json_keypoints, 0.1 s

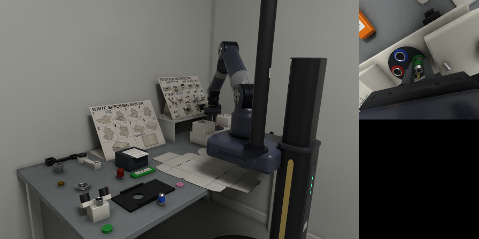R 480 -336 865, 0 0 -100, 20 98 0, 23. Base. Camera -442 996 1265, 66 -72 -22, -74 -68 2
{"arm": {"points": [480.2, -335.5, 985.1, 475.3, -357.0, 865.2, 483.9, -314.4, 865.1]}, "base": [0.0, 0.0, 0.000]}

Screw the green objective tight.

{"arm": {"points": [480.1, -335.0, 985.4, 476.9, -344.8, 865.4, 481.9, -325.5, 865.4]}, "base": [0.0, -0.1, 0.000]}
